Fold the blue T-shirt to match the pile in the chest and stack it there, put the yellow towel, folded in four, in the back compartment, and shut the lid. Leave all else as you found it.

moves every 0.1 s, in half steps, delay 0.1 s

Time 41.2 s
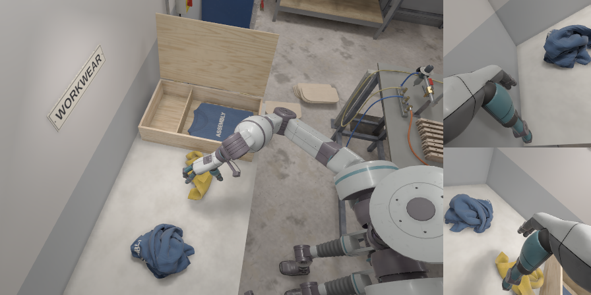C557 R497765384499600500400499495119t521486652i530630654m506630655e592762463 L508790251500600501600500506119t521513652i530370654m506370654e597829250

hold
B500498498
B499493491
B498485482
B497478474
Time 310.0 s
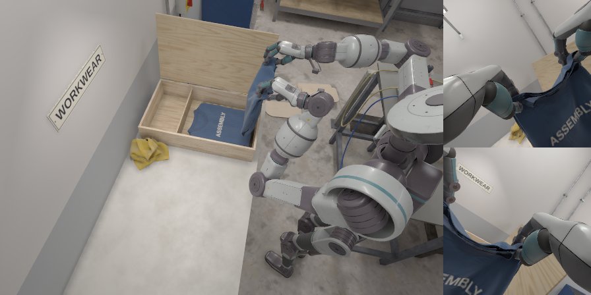C557 R570710510442579520424438521000t519551651i534566654m506570654e734695514 L559710457448578534568562461003t522453652i528429654m506429654e567783386

R500528500499500497500 L500526500497498497500
R500534500499500496500 L500534500497498497500
R500530500499500496500 L500532500499500496500
R501532498 L501532498499500496500e506518477
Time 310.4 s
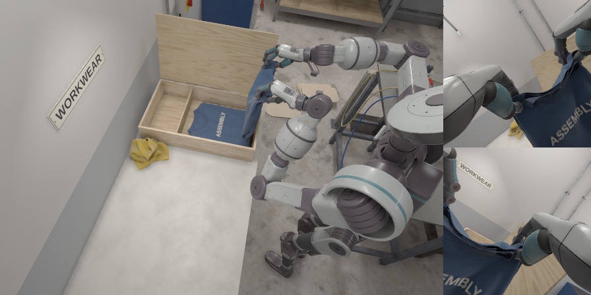C557 R570716510444580519422441521000t519551651i534566654m506570654e734697514 L559716457450580532570559461003t522453652i528429654m506429654e570787382

R503532499499500497500 L503532499497498497500e503514478
R502532501499500496500 L503532499497498497500e507514479
R502532501499500496500 L502532501
R500534500498500495500 L500532500498500495500
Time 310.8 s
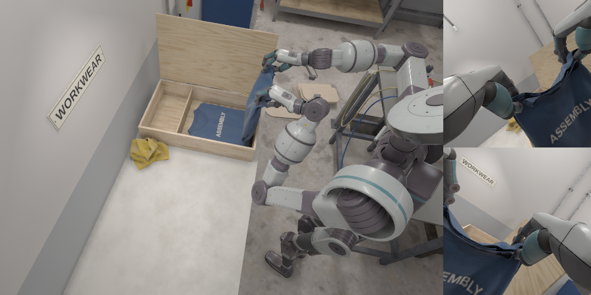C557 R570722510445582519421442521000t519551651i534566654m506570654e734698514 L559722457451582531572558461003t522453652i528429654m506429654e571789378

R500530500 L500530500
R498528499499500497500 L498526499499500496500
R498530499499500496500 L498530499497498497500
R498526499499500496500 L498526499497500497500
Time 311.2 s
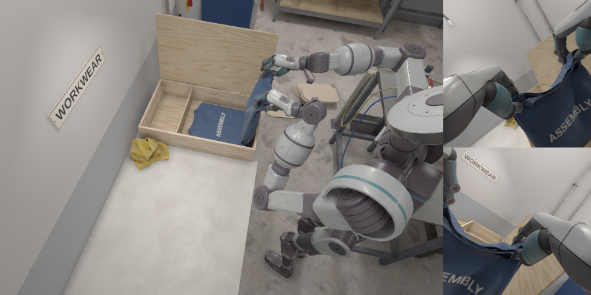C557 R570730510448583518420445522000t519551651i534566654m506570654e733701514 L559730457454584529574555460003t522453652i528429654m506429654e574794372

R497524501499500496500e493500502 L498524499499500497500
R496526501e492500504 L498526499499500496500
R496524501499500497500 L497526501e502510482
R494526500498500495500 L493526502497500497500e500508483
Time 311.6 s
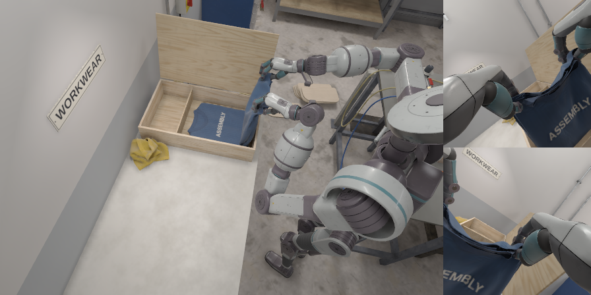C557 R569736510450585517418447523000t519551651i534566654m506570654e731701514 L558736457456585528575552460003t522453652i528429654m506429654e575796368

R489516501 L489518502499500497500e499504485
R484520503500500494500 L484520503498500495500
R477518505501502492500 L478516503496500492500
R471508505501502492500 L471508505496500492500
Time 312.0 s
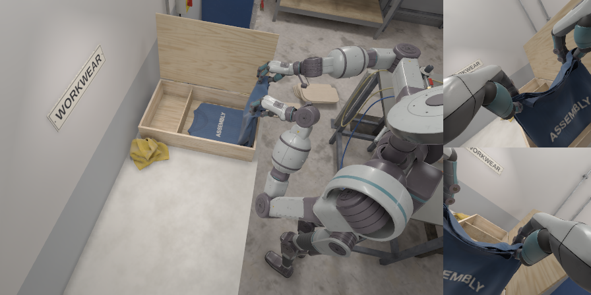C557 R566740511454587517416451523000t519551651i534566654m506570654e726702516 L555740458459587526577549459003t522453652i528429654m506429654e575797366

R466508505501502492500 L466508507496500494500
R466510507501502492500 L466510507496500494500
R466510505501500492500 L468510506498500493500
R468510506498500493500 L468508506498500493500
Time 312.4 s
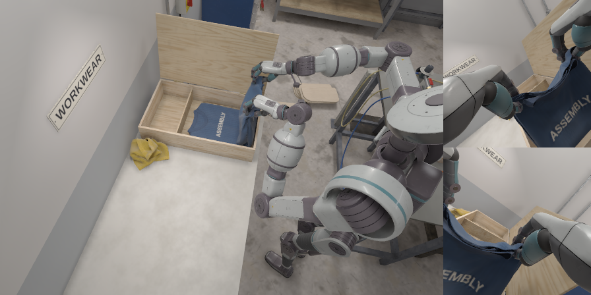C557 R559742513459590518413456524000t519551651i534566654m506570654e717702518 L548742459463590524579544457003t522453652i528429654m506429653e574797366

R468508506498500493500 L468508506498500493500
R470508507500500494500 L468508506498500495500e487494500
R468508506500500494500 L468510506498500495500e485494499
R468508506498502493500 L468510506496500494500e489494501
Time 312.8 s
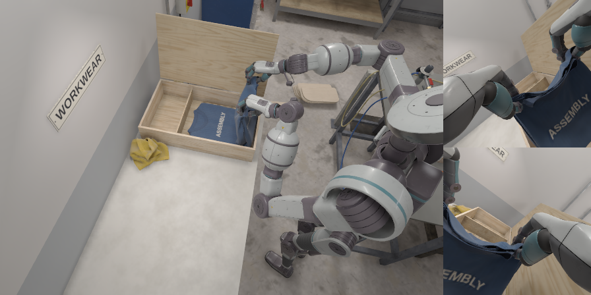C557 R552744514464592517411461524000t519551651i534566654m506570654e709701520 L542744461467592522581539456003t522453652i528429654m506429653e572796367

R466508505498502493500 L468508506496500492500e493494502
R468508506500500494500 L468506506498500493500e493494502
R470514507500500494500 L468512506498500493500
R471516505500500494500 L470514507498500495500
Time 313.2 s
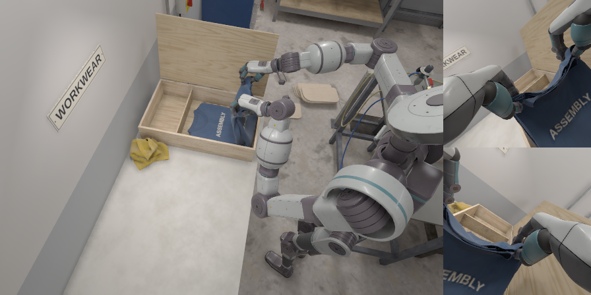C557 R546747515469594516410466525000t519551651i534566654m506570654e700700521 L535747462473594520583534455003t522453652i528429654m506429653e570794367

R470514507500500494500 L470514507498500495500
R470516507500500494500 L471516505498500495500
R471518505500502494500 L471520505498500493500
R472518503501502492500 L471520505498500493500
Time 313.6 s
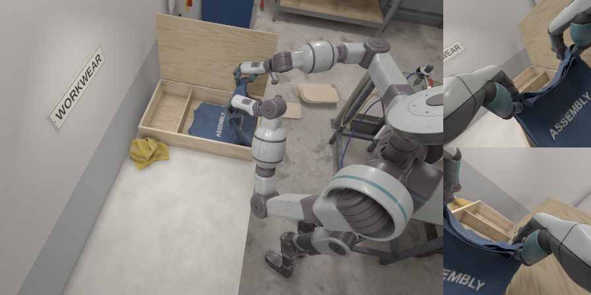C557 R539750516473595516408470526000t519551651i534566654m506570654e692701521 L529750463477596518584529454003t522453652i528429654m506429653e569794367

R471520505501500492500e460494501 L471518505500500494500e472494484
R471520505500500494500e462494500 L471518505499500496500e450486474
R471520505500500494500 L469520504498500495500e445482470
R471516505500500494500 L471520505498500493500e448478473
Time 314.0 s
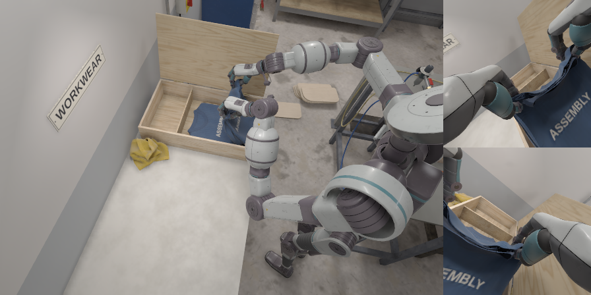C557 R533755517479596516407475526000t519551651i534566654m506570654e683700521 L523755465481597516585525454003t522453652i528430654m506429653e561792363

R471518505500500494500 L471518505498500493500e448476473
R472522507500502494500 L471522505498500493500e452478473
R471520505500500494500 L471520505498500493500e468486483
R470516507502500494500 L469518504498500493500
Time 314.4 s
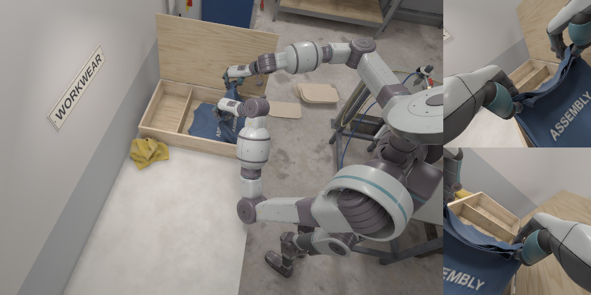C557 R527759519484597515406480526000t519551651i534566654m506570654e675700520 L517759466485598515586520454003t522453652i528430654m506430653e552787358

R473516505502500494500 L473518505498502493500
R484512503 L484510503
R496504501501500498500 L496502501501500498500
hold
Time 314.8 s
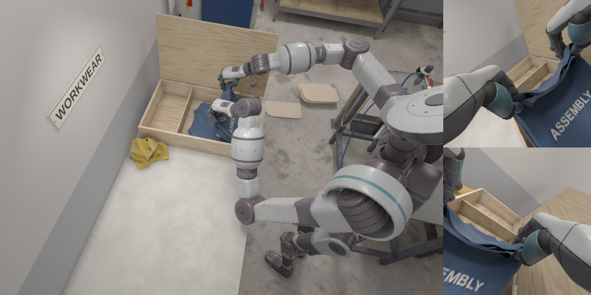C557 R524762520487598516405483526000t519551651i534566654m506570654e669701519 L513761467489598514587517453003t522453652i528430654m506430653e551787358

hold
hold
R498500499
L498500499
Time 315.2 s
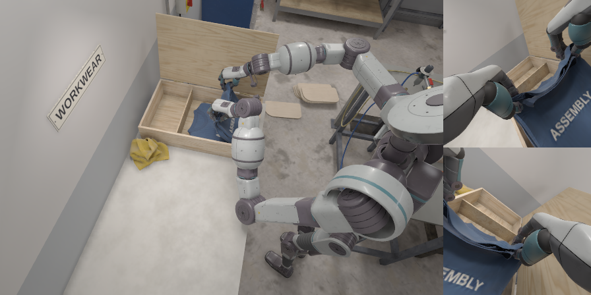C557 R524761519487598516405483526000t519551651i534566654m506570654e669701519 L513761467489598514587517453003t522453652i528430654m506430653e551787358

R498500499
hold
hold
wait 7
R491510501499500497500 L491512501499500497500
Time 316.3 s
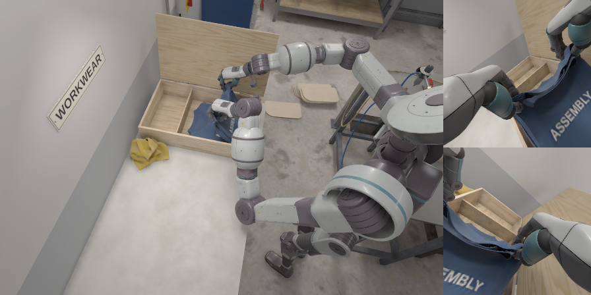C557 R524761519487598516405483526000t519551651i534566654m506570654e669701519 L513761466489598514587517453003t522453652i528430654m506430653e551787358

R482522504498500495500 L482522504498498495500
R475528504498500493500 L475528504498498495500
R477526505500500494500 L475526506498498495500
R477526505499498496500 L477526505498498495500
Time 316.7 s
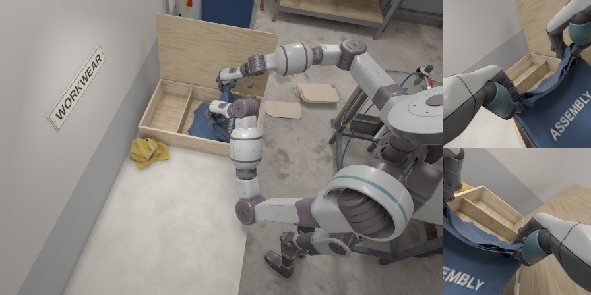C557 R520766520490598515404487526000t519551651i534566654m506570654e663702518 L509766467492599513588513454003t522453652i528430654m506430653e551787357

R480526504498498495500 L480526504498498495500
R480526504498500495500 L480526504498500495500
R480526504500500494500e468502489 L479526505498500495500
R479528505500500494500e468502489 L477526505498498495500
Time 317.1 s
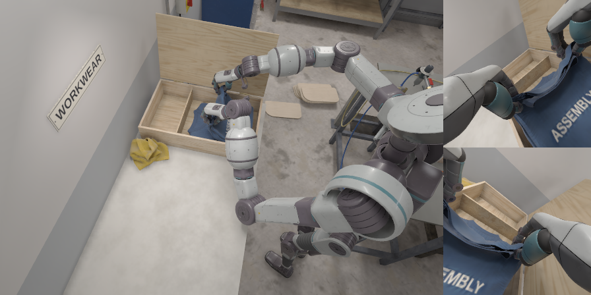C557 R516771521494599514404491526000t519552651i534566654m506570654e656704516 L505772468496599510588509454003t522453652i528430654m506430653e551787358

R477524505499498496500e468504489 L478526503498498495500
R480528504498498495500 L480526504498498495500
R480526504500500494500 L480526504498498495500
R482526504500500494500 L480524504498498495500
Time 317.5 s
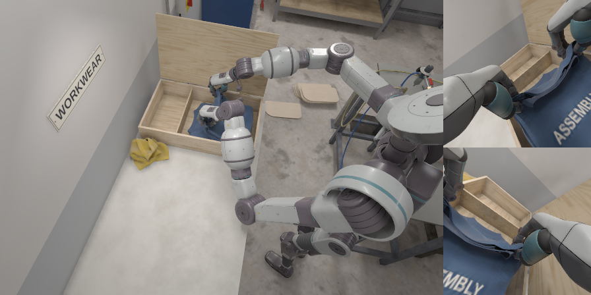C557 R511777522499599512403495525000t519552651i534566654m506570654e649705513 L501777469500600508589504455003t522453652i528430654m506430653e551787358

R482528504498500493500 L482526504498500495500
R482528504498500493500 L482528504498500495500
R482526502498500493500 L482526502496500494500
R484528503498500493500 L482526502496500492500
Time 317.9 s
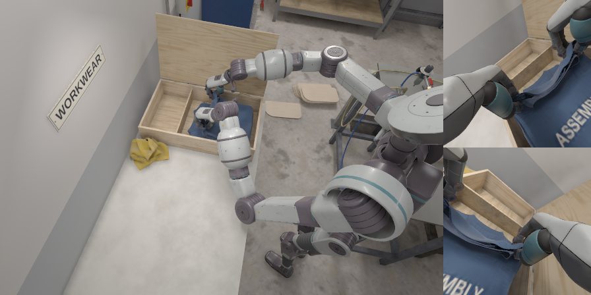C557 R507783523504599511403501525000t519552651i534566654m506570654e642708510 L497783470504600506590499455003t522453652i528430654m506430653e551786359

R484528503500500494500 L484526503498500493500
R484528503500500494500 L484528503498500495500
R484526503498500493500 L484528503496500494500
R484526503498500493500 L484526503496500492500
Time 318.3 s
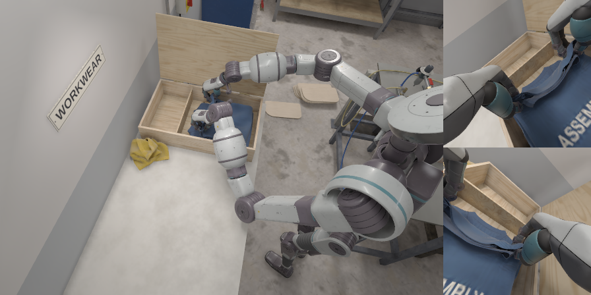C557 R504789524509599510403506525000t519552651i534566654m506570654e636711506 L494789471509600503589494455003t522453652i528430654m506430653e550785360

R484528503498500493500e465508479 L482528502498500493500
R485530501498500493500e464508477 L482530502498500493500
R484528503499500491500e462512474 L484528503496500492500
R484526503499500491500e459514471 L484526503496500492500
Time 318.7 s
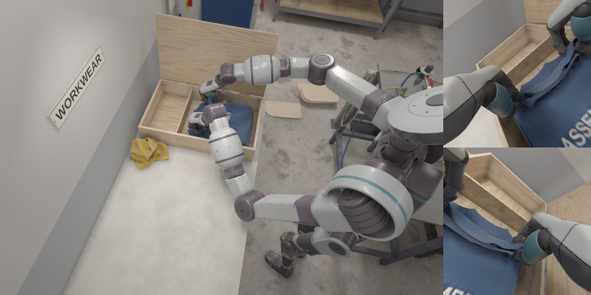C557 R501795524515599508404512525000t519552651i534566654m506570654e628713501 L490795471514599501589488455003t522453652i528430654m506430653e549784362

R486528504499500491500e461516472 L485530501496498492500
R490516503e476508483 L491516501
R496506499 L497504501498500499500
hold
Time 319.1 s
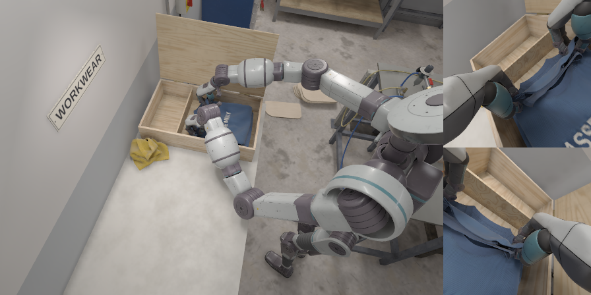C557 R499800524520598507405517525000t519552651i534566654m506570654e623716497 L488800472519598499588483456003t522453652i528430654m506430653e549783363

hold
hold
hold
R499502502 L498502499
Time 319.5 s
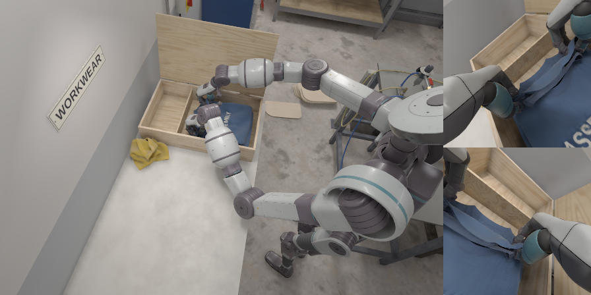C557 R499800524519598508405517525000t519552651i534566654m506570654e623715497 L488800472518598498588483456003t522453652i528430654m506430653e549783363

hold
hold
hold
hold
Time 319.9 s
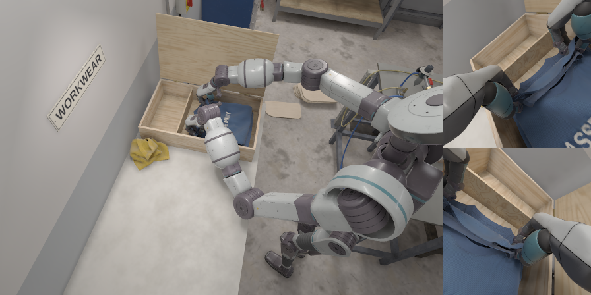C557 R499800525519598508405517525000t519552651i534566654m506570654e623716497 L488800472518598498588483456003t522453652i528430654m506430653e549783363

hold
L497502501
R495502502 L495504502e487494494
R490506503 L490504503e481490489
R486508504499500497500 L486506504502498501500e485492495
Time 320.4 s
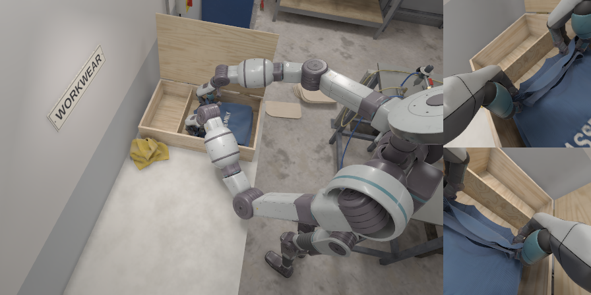C557 R499800525519598508405517525000t519552651i534566654m506570654e622716497 L488800472518598498588483456003t522453652i528430654m506430653e548782363

R484506503 L486506504
R488506504 L488506504501498498500
R490506503 L490504503t503470487i501519492
R492504504t505521492i496486494m500492497 L492504504t502474490i501517494m500508497
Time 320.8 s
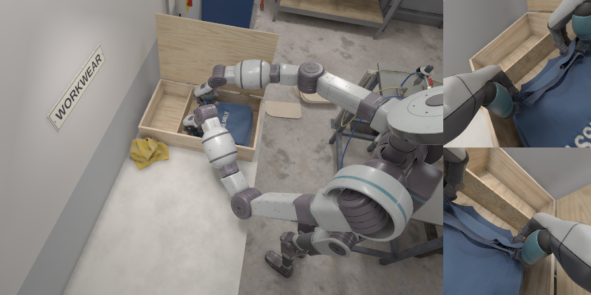C557 R496802526520598507405518525000t519551651i534566654m506570654e617718493 L485801473519598499589482457003t522453652i529430654m506430653e546781363

R495502502t503505499i497496498m500497499 Lt502475490i500516494
Rt503495502i498504501m499501500 L496504501t501481493i499512496m500506498
R497500501t503493502i498505501 Lt499493498i500504499m500501500
R496500501t503492502i497506501m500502500 L497502501t499502500i500498500m500498500
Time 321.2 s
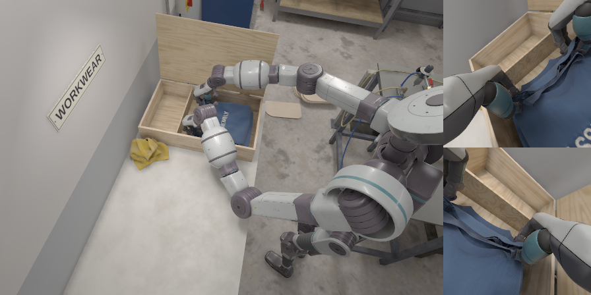C557 R495802526520598507405518525003t520547653i531570655m506571654e617718492 L484802473519598499589482457005t523454653i530429655m505429654e545781363

Rt502493501i498505500m500502500 Lt499503500i500498500m501498500
Rt501496500i499502500 Lt498502500m501498500
Rt500500499i501500500 Lt499502500i500499500m501498500
Rt499500500i501500500m500502500 L500500500t499502500i500499500m500498500
Ri500501500 L498500499t499503500i500498500
